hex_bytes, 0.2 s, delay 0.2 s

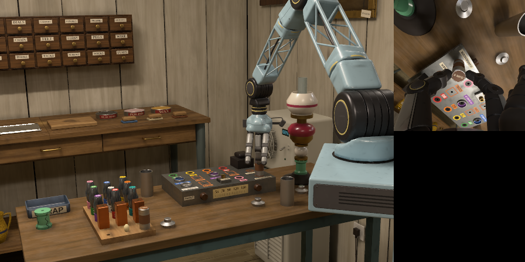R 236 530 1940, 1 100 -1, -23 0 -97, 29, tips 0 -29 176, 30 126 155, 0 24 180, -30 126 155. Base. Camera 669, -1 21 98, 100 3 0

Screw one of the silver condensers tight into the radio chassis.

7FB80880D7FF7FACF8E7A80076F81B800800800800800800800800800800800800
